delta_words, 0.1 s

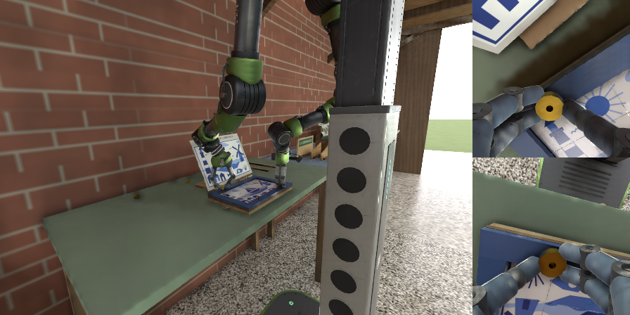R 191 309 893, -1 100 -1, -38 -1 -93, 15, tips 0 -18 144, 12 16 146, -12 14 145. L -71 309 884, -1 100 1, 99 1 14, 15, tips 0 17 144, 12 -16 146, -12 -14 145. Base. Camera 358, -1 21 98, 100 3 0

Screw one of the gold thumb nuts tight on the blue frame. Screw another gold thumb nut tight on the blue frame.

R right 1 up 1 near 1 cw 33 tipright 1 close 15t500529485i500476489m500480491 L up 1 tipnear 1 cw 34 close 14t500478489i500520492m500515494 B500500500
